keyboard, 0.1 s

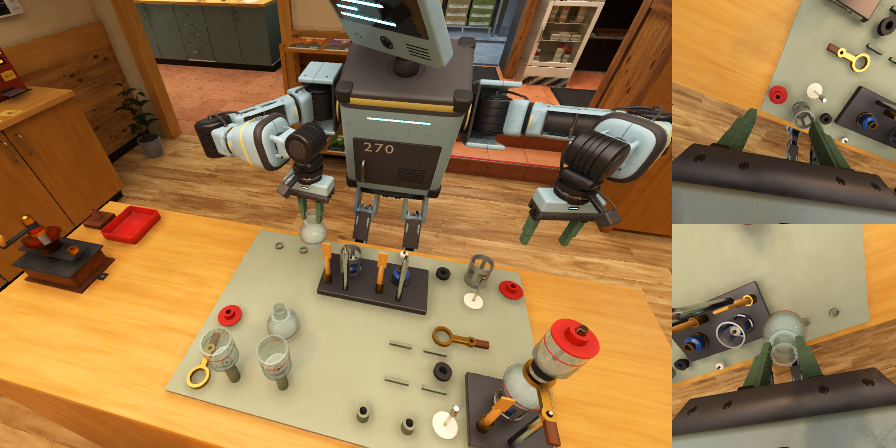R -69 554 629, 0 100 -1, -93 0 36, 32. L 449 510 497, 0 100 -1, -100 0 6, 74. Base. Camera 750, -1 68 73, 100 1 0

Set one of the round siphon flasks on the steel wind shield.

R> d19 r11 s9 q1 x7
